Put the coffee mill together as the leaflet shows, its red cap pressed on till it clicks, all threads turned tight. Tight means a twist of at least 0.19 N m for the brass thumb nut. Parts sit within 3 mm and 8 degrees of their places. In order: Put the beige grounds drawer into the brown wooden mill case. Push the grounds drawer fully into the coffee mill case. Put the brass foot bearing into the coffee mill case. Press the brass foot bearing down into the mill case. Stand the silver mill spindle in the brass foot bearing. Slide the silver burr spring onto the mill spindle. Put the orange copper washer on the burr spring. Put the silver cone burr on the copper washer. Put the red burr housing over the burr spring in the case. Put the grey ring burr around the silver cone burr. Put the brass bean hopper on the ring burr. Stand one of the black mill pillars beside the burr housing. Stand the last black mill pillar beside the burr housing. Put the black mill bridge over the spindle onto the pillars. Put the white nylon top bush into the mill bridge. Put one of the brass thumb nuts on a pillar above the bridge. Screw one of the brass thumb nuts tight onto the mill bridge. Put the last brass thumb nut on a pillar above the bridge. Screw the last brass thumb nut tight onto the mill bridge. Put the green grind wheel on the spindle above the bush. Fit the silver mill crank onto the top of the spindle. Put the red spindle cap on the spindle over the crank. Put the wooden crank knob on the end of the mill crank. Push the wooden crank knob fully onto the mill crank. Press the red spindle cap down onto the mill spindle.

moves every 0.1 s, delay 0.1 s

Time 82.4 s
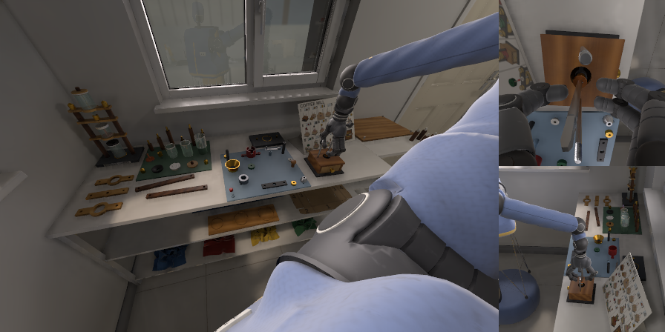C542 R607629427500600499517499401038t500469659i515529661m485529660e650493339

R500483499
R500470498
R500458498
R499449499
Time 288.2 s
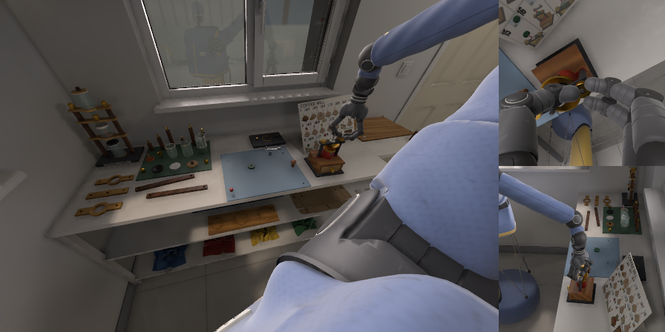C542 R622611430500600501586501449005t500486658i515513659m485513659e638470332

R500503499499552500500m500500501
R499503499499553500500
R500503499500553500500
R500503499500552500500t500499502i500501502
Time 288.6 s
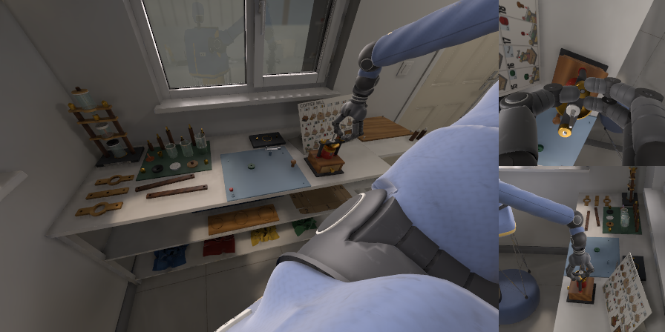C542 R622611430500600501526501404004t500486658i515512659m485513659e645478331

R500503499499551500500m500500502
R499503500499552500500
R499503500500549500500
R499503500500533500500i500502502
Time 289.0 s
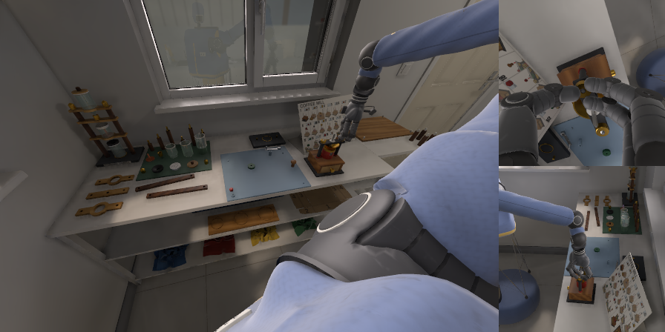C542 R622611430499600501455500411004t500486658i515512660m485513660e651486330

Rt500498502
R499503500
hold
R499503500500499500500
R499499500500483500500t500497503
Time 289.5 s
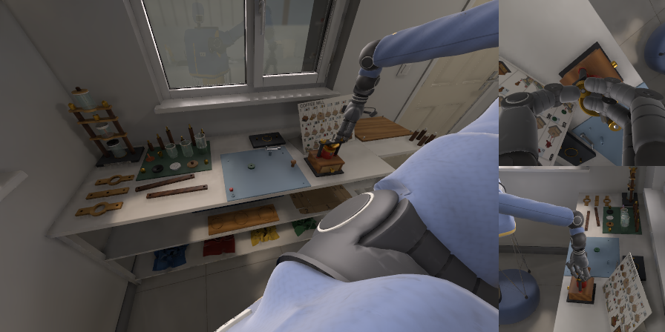C542 R622611430499600500446500416004t500486658i515513660m485513660e652487330

R499495500500463500500e492491504
R498494499500452499500i500501502
R498496498501451500500i500499500
R499498498501450500500t500501499i500499499m500500499
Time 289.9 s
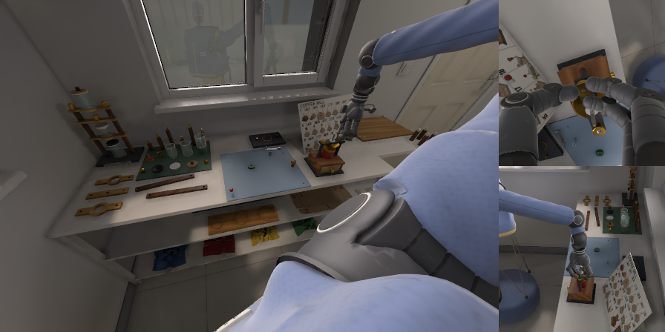C542 R621610430500600500499500400007t500484661i515514662m485513661e647480330

R500498498501450500500t500502498
R499498499500449500500
R499498498500448500500
R500499498501447501500
